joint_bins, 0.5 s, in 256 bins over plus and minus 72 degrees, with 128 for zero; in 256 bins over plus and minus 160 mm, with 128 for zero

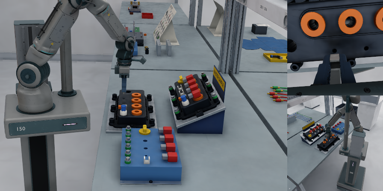R joints -66 26 41 120 -26 43 48, -16 411 113, 0 -1 -100, 97 -25 0, 15. Torso joints 556. Base. Camera 1747 -28 780, -89 27 -36, 28 96 3

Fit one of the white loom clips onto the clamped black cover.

128 128 128 129 127 127 129 15 128 128 128 128
